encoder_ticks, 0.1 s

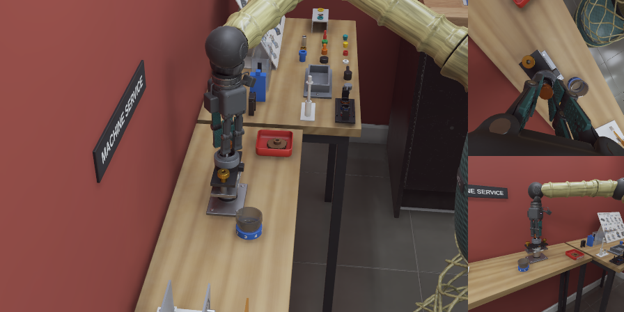R joints 117 30 75 100 -68 -85 -149, 717 -28 169, 1 -1 -100, -58 82 -1, 21. Torso joints 497. Camera 585 1256 1002, 8 -83 -56, -100 -9 -1
3378,2390,2898,3190,1276,1077,353,21,497

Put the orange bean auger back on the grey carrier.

3376,2388,2896,3185,1278,1074,349,13,497
